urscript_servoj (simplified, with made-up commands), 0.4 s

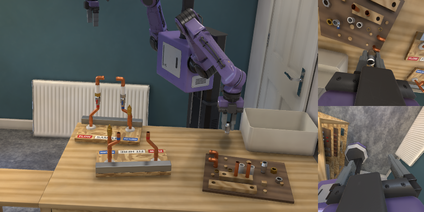R joints 163 -16 -48 88 60 -112 -7, 421 -409 423, 0 0 -100, 0 -100 0, 94. L joints 145 6 -80 116 58 -68 -19, 197 602 195, -1 1 -100, 89 -46 -1, 23. Torso joints 691. Base. Camera 1100 1671 878, -44 -80 -41, -89 46 4
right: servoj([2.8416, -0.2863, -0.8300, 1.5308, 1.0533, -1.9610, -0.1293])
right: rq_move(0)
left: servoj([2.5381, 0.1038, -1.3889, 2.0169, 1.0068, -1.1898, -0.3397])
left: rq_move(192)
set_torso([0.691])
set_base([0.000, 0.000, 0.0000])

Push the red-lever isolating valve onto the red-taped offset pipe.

right: servoj([2.8416, -0.2846, -0.8296, 1.5286, 1.0541, -1.9640, -0.1269])
left: servoj([2.4710, -0.1226, -1.1784, 1.9309, 1.1144, -1.3554, 0.1679])
left: rq_move(255)
set_base([0.000, 0.000, 0.0001])
